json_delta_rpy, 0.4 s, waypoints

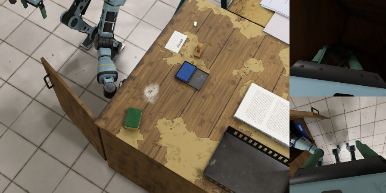R 485 13 890, 0 0 -100, 0 -100 0, 110. L 443 657 558, -41 91 -8, 91 41 6, 63. Camera 1193 1041 2216, -40 -21 -89, -53 85 3

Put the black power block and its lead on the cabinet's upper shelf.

{"right": {"position": {"x": 0.2, "y": 0.0, "z": -0.1}}, "left": {"position": {"x": -23.0, "y": 79.6, "z": -56.3}, "rotation": {"roll": -21.1, "pitch": -4.7, "yaw": -2.1}, "grip": 0.49}}
